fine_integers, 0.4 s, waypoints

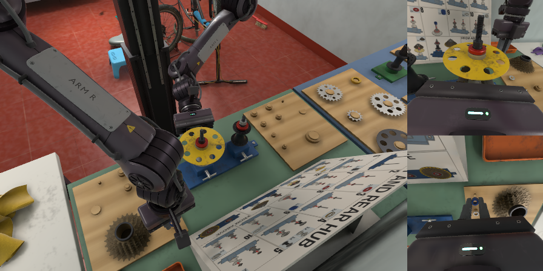R 545 -191 58, -1 0 -100, 5 -100 0, 15. L 423 -40 99, 94 -25 -21, -26 -97 0, 24. Base. Camera 746 -216 653, -53 30 -80, 49 87 0
54517,-19051,5817,31382,797,-80,1547,42332,-3997,9885,23052,-3004,18600,2357,0,0,0

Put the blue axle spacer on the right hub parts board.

54537,-18953,3832,31379,797,27,29,42315,-3999,9911,23040,-2995,18612,21,-24,16,1
